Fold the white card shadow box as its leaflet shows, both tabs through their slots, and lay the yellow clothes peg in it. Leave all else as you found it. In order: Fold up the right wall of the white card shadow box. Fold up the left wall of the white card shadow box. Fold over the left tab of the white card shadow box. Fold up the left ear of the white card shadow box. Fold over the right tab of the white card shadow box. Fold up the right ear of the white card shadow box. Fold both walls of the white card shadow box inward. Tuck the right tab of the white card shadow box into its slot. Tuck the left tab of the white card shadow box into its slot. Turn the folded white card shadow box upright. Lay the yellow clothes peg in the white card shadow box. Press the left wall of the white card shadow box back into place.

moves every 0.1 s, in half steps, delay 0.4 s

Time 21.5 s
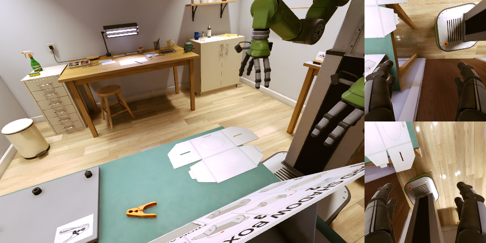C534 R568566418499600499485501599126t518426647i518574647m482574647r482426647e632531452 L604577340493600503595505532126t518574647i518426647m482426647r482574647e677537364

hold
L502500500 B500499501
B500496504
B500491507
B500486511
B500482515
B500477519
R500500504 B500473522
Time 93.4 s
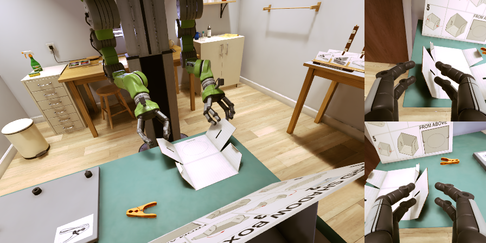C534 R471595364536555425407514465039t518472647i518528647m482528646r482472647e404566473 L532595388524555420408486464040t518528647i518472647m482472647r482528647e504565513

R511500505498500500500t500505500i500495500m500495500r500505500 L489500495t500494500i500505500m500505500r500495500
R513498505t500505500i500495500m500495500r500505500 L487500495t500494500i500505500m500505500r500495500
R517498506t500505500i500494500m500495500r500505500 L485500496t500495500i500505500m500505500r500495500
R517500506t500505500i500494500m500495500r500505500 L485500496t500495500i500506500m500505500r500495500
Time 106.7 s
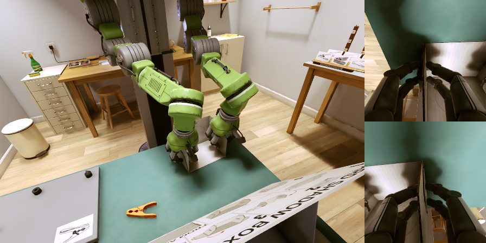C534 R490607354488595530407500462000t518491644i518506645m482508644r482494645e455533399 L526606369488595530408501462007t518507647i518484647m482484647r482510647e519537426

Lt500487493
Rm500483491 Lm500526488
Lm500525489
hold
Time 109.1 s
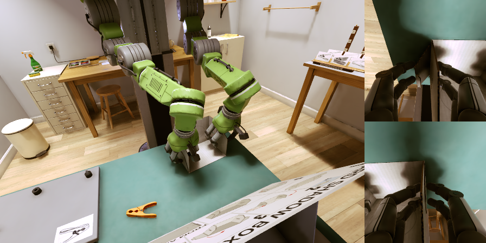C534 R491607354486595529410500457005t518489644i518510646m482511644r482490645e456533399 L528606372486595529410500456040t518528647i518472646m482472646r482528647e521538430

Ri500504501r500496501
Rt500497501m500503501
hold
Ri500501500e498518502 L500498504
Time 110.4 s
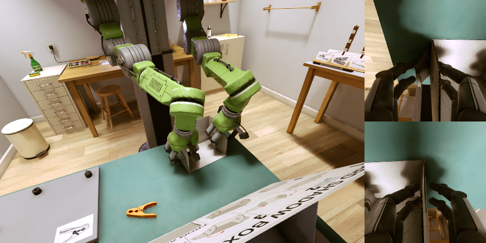C534 R490606354486595529410500457016t518484646i518516647m482516647r482485647e455534399 L528606373486595529410500455040t518528647i518472646m482472646r482528647e521538430

Rt500504501i500494500m500495500r500505500 Lt500495500i500505500m500504500r500495500
Rt500505500i500494500m500495500r500506500 Lt500495500i500505500m500504500r500495500
Rt500502499i500497499m500498499r500503499 Lt500495500i500505500m500504500r500494500
Rt500510495i500486493m500487494r500515493 Lt500500499i500505500m500504500r500500499
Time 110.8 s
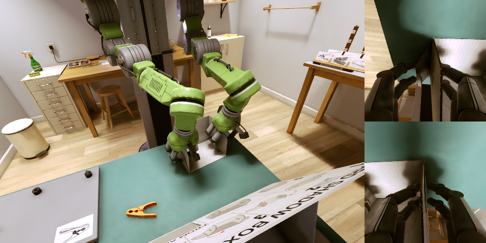C534 R490606354486595529410500457006t518488646i518510647m482511647r482489647e455534399 L528606373486595529411500455034t518524647i518474646m482474646r482525647e521538431

Rt500518490i500475485m500476486r500526484 Lt500501499i500505500m500504500
Rt500523486i500469479m500470480r500533478 Li500505500m500504500
R498498502t500522487m500470481r500532479 Li500505500m500504500
Rt500521488m500471482r500531480 Lt500501500i500505500m500505500
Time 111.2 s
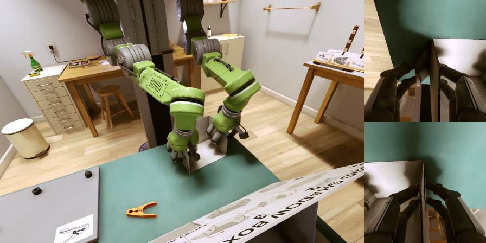C534 R490606354486595529410500457001t518490647i518507648m482508647r482491648e455534399 L527606373486595529411500455024t518520647i518480646m482478646r482521647e521538431

Li500505500r500501500
Li500505500m500505500
Li500505500m500505500
Li500505500m500505500
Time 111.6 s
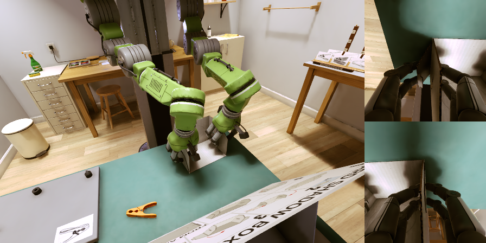C534 R490606354486595529410500457000t518492646i518506646m482507646r482493646e455534399 L528606373486595529411500455020t518522646i518486646m482482646r482523646e521538431

Li500505500m500505500
Lm500505500
Lm500505500
Lm500506500
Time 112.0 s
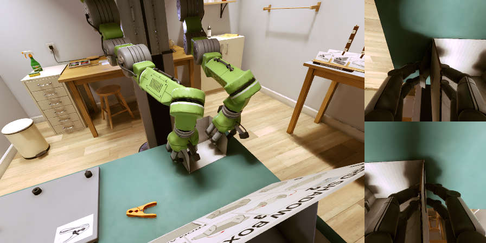C534 R490606354486595529410500457000t518492646i518506646m482507646r482493646e455534399 L528606373486595529411500455016t518523646i518491647m482487647r482524646e521538431

Lt500493498i500511495m500511495r500489497
Lt500484494i500522487m500521487r500477491
Lt500478491i500529480m500527481r500468486
Li500525483m500524484r500471487
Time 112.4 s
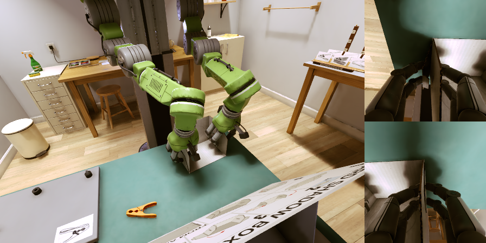C534 R490606354486595529410500457000t518492646i518506646m482507646r482493646e455534399 L528606373486595529411500455012t518523646i518495647m482492647r482524646e521538431

Lm500523485
L498498502i500525483
L496498502
L494498501
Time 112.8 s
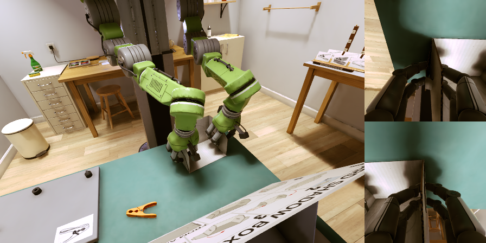C534 R491606354486595529410500457000t518492646i518506646m482507646r482493646e456534399 L528606373485595529411500455003t518519645i518500644m482498644r482520645e521538431

L494498501
L492498499
L492498499
L490498499
L490498499
L488498497i500527482
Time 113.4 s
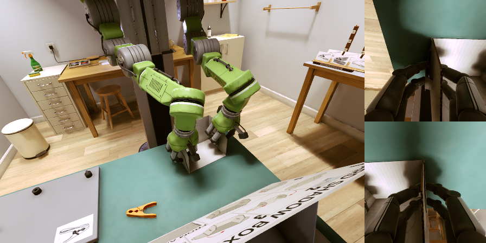C534 R490606354486595529410500457000t518492646i518506646m482507646r482493646e455534399 L527606373486595529411500455003t518519645i518500644m482498644r482519645e520538431

hold
L490498499
L490498499
hold
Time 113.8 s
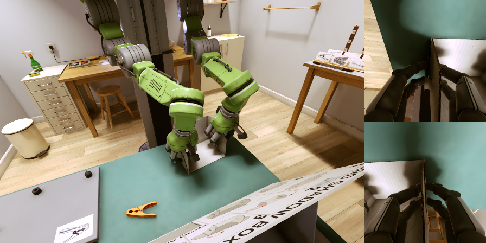C534 R490606354486595529410500456000t518493646i518506646m482507646r482494646e455534399 L526606373486595529411501454003t518518645i518499645m482497645r482518645e520538430

L490498499
hold
hold
hold
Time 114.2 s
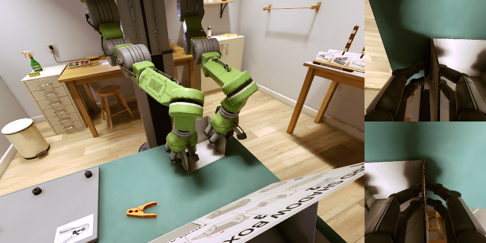C534 R489606354486595529410500456000t518493646i518507646m482508646r482494646e455534399 L526606372486595529411501455003t518517645i518499645m482496645r482518645e520538430

hold
hold
Rt500519490i500468480r500529482
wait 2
Lt500491496i500515491m500513493r500487495
L494498501t500501500i500501500m500501500r500499500
Li500499500m500499500r500501500
L498498502t500504501m500496501r500504501
Ri500467479m500469481 L502498504t500504501i500498500m500496501r500505501
L505498506t500504500i500499499m500497500r500504500
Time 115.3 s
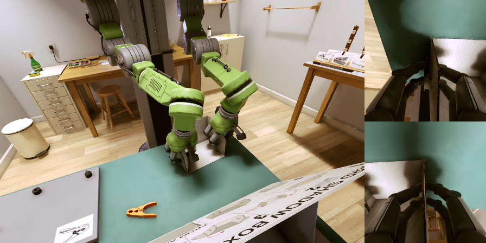C534 R489606354486595529410500456000t518493646i518507647m482508646r482494646e455534399 L525606372486595529411501455004t518517645i518497645m482495645r482517645e520538430

L505500506t500510501i500486500m500486501r500510501
L505500506t500510501i500479501m500480501r500510501
L505498506t500507501i500480501m500482501
L505496506t500502501i500487501r500503501
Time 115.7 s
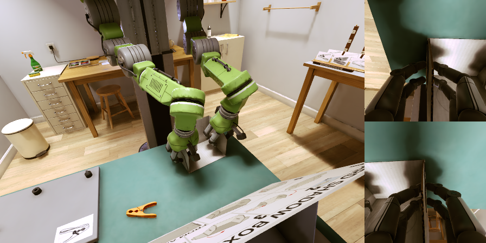C534 R490606354486595529410500457000t518493646i518507646m482508646r482494646e455534399 L525606372486595529411500455009t518520645i518495646m482494645r482519645e520538430

L505494506t500498500r500499500
L503486506498500498500t500498500r500499500
Re500506500 L501454506487500493500m500499500r500499500
L496420504477500489500
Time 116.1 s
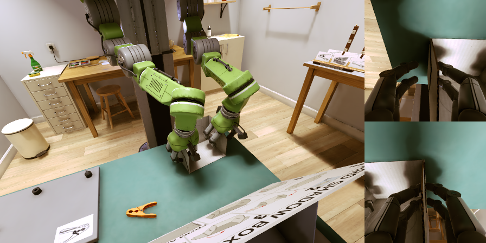C534 R490606354486595529410500457000t518493646i518507646m482508646r482494646e456534399 L527606373486595529411500455037t518530646i518476646m482475646r482529646e520538430

L497400506472500485500
R496498504498500500500 L499404506474500487500t500501500i500503500m500502500r500501500
L509426507476498501500i500505500m500505500r500501500
Re502502498 L519452510479498514500i500505500e516478536
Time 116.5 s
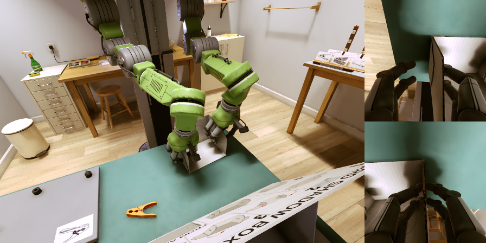C534 R491606354486595529410500456000t518493646i518507646m482508646r482494646e455535399 L527600373489597523411500455039t518528646i518473647m482473646r482529646e520537433

L528482513485496526500i500504500m500504500
L532502515489496531500t500495499i500506498m500505499r500493499
L532516516492496535500t500486496i500518493m500517494r500480494
L530514515494496535500t500497500i500501500m500501500r500496500
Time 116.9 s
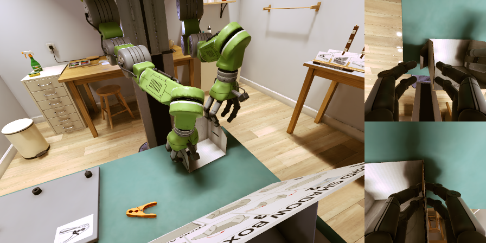C534 R490606354486595529410500456000t518493646i518506646m482508646r482494646e455535400 L528582374493600503411495454037t518529646i518476647m482475646r482529646e517535445

L524520515498494534500t500498502i500496502m500497502r500499502
L518526514502492534500t500500501i500498501m500500501r500499501
L512532513510490533500t500489496i500515494m500516494r500483494e536510484
L505532511514488531500t500499500i500499500m500499500r500499500e534514478
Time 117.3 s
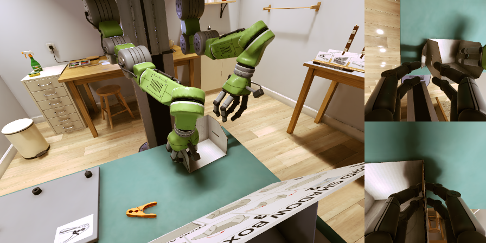C534 R490606354486595529410500456000t518493646i518506646m482508646r482494646e455535399 L534583376470595495416472453017t518520644i518487643m482486644r482518644e523533451

R498500502e502500498 L501534510515488528500i500492502m500492502r500505502e532518478
Re503490494 L499536510517488528500i500488504m500488504r500510504e532514476
L499536510517486528500
L499536510517486528500
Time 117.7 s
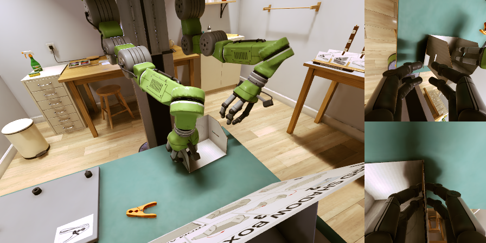C534 R490606354486595528410500456000t518493646i518506646m482508646r482494646e455536400 L537588379448586496429454447010t518516644i518490643m482490643r482512643e531534450

L499538510517486528500
L499538510515488526500
L499534508510492519500
L497528506505496507500
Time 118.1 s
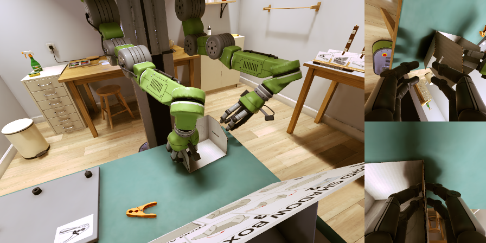C534 R491606354486595528410500456000t518493646i518506646m482508646r482494646e455535400 L537596380432573500445448434025t518521646i518479646m482480646r482520647e538537445

L496516502500498502500
hold
hold
hold
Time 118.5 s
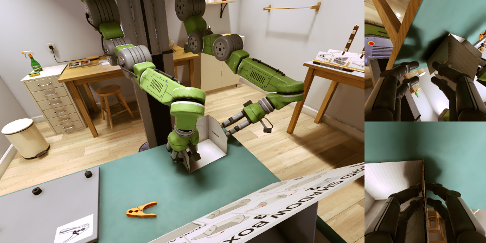C534 R491606354486595528410500456000t518493646i518506646m482508646r482494646e455535400 L537604382420560501459447426026t518521646i518479646m482479647r482521647e545538440

Re503488494 L492498497502500500500
L483498494504496502500
L477494495502486500500e480518520
L474490499500474500500e465540550
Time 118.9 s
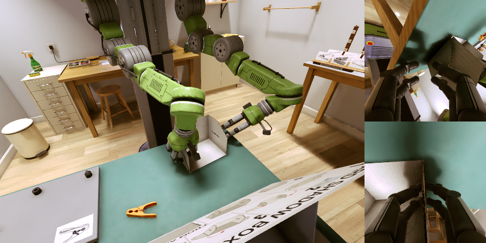C534 R490606354486595528410500456000t518493646i518506646m482508646r482494646e455535400 L536605382420559501460447426026t518521646i518479646m482479647r482521647e545539440

L476488503500472500500e466540554
Re502504496 L482490504500474500500e473528545
L486494502500476500500
L486496500500476502500
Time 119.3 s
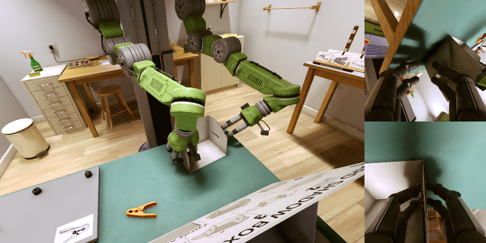C534 R491606354486595529410500456000t518493646i518506646m482508646r482494646e455534399 L534605380420559497465448422026t518521646i518479646m482479647r482521647e543540441

L484496500498474500500
L482496500496474498500
L480496500498478498500
Re502502498 L482496498500486500500e482496518
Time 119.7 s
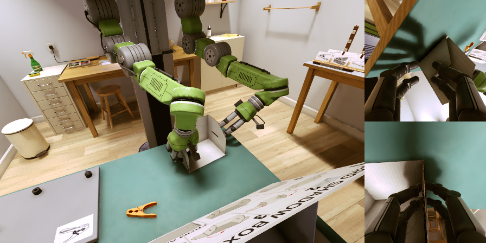C534 R490606354486595529410500456000t518493646i518506646m482508646r482494646e455534399 L530603380422560481480448417026t518521646i518479646m482479647r482520646e536546452

Re502504498 L485498496500498500500e496488498
L489500493500506500500r500502500e504492485
L489502495500506500500e504498485
Lt500501501
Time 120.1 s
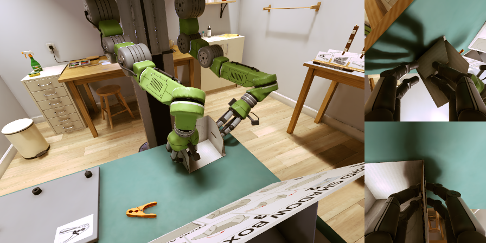C534 R490606354486595528410500456000t518493646i518506646m482508646r482494646e455534399 L527602379427560468494447415025t518521646i518479646m482479647r482520646e530550461

Lr500503501
L496498502
hold
Lr500503501
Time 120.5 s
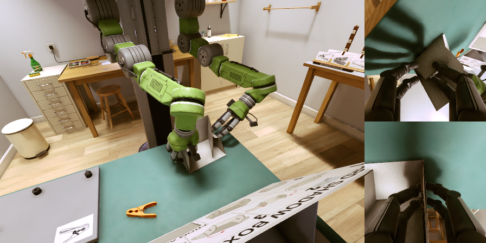C534 R491606354486595529410500456000t518493646i518506646m482508646r482494646e455535399 L525603378426560469492447416025t518521646i518479646m482479647r482520646e529549460

hold
hold
Lr500502501
L498498500500504500500
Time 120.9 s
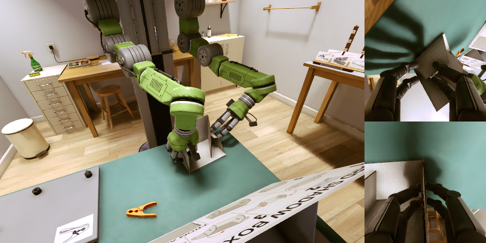C534 R490606354486595528410500456000t518493646i518506646m482508646r482494646e455535399 L525602378426560469492447416026t518521647i518479646m482479647r482521646e529549460

L502498500500516500500t500500499
L506498497500530500500
L509500495500538500500e537480431
Re502494496 L509500493500540500500
L509498495500538498500r500499500
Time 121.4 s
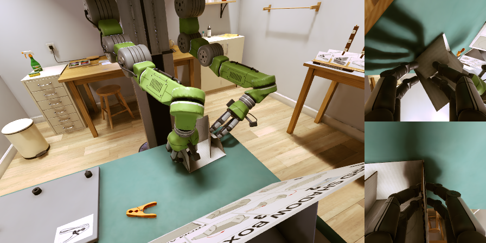C534 R490606354486595528410500456000t518493646i518506646m482508646r482494646e455535399 L525603378425560471490447416026t518521647i518479646m482479647r482522647e529548460

L510494497500536498500
L508498499502534500500t501502501
Rt501520488i499468479m499469480r499529482 L506498499502532500500r500499499
L506498499502526500500
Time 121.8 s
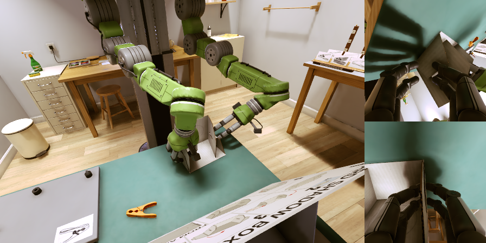C534 R491606354486595528410500456000t518493646i518506646m482508646r482494646e455535400 L527603377420559492469447421025t518520646i518479646m482479647r482523647e537544447

L504496500502520500500t500502501
L500496502500510498500t499502501e504498483
Lt499502501
hold
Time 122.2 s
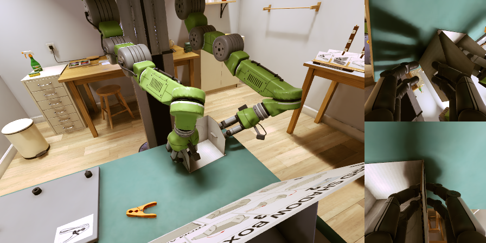C534 R490606354486595528410500456000t518493646i518506646m482508646r482494646e455534399 L529603377420559512451447431025t519520646i518479646m482479647r482521647e543536433

hold
hold
hold
hold
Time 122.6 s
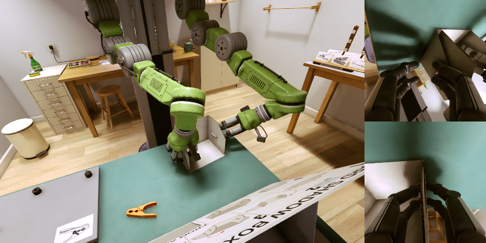C534 R490606354486595528410500456000t518493646i518506646m482508646r482494646e455534399 L530603377421559517446447434026t518521647i518479646m482479647r482521646e544534428

L496496504
L494496505
hold
L494496505
Lt500502501
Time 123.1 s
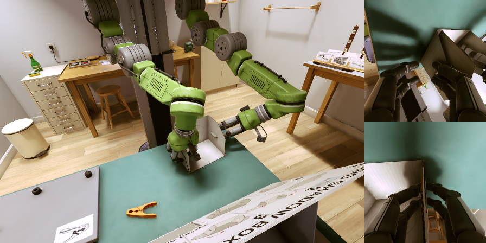C534 R490606354486595529410500456000t518493646i518506646m482508646r482494646e455534399 L530603377421559517446448434026t518521647i518479646m482479647r482521646e544534428

hold
hold
L499498506
L501498506t500503501
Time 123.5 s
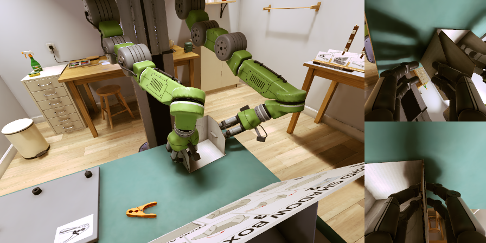C534 R490606354486595528410500456000t518493646i518506646m482508646r482494646e455534399 L530602377421559517446448434025t518521647i518479646m482479647r482521646e544534428

L503498508
L503496508t500502500
Lt500500499
Lt500498499
hold
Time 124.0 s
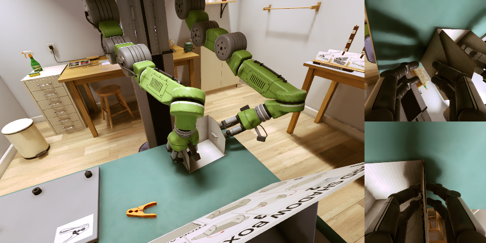C534 R491606354486595528410500456000t518493646i518506646m482508646r482494646e455534399 L530603377421559517446448434026t518521647i518479646m482479647r482521646e544534429

hold
L513486511e507504507
L528474517498498498500t500502500i500498500m500498500r500502500e510508517
R498494502496498498500 L530460519491498493500
R498488504491496495500 L524448517485496488500
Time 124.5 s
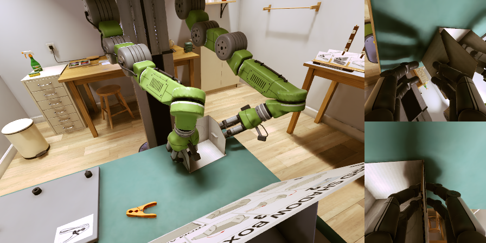C534 R491606354486595528410500456000t518493646i518506646m482507646r482494646e455534399 L531602378421559517446448434026t518522647i518479646m482479647r482521646e545534429

R498484504485496492500 L518444514480496482500
R498478502477498489500 L511442509476496481500
R498478500470500485500e468550552 L509442505476496481500
R500482500468500484500 L510444503476496481500
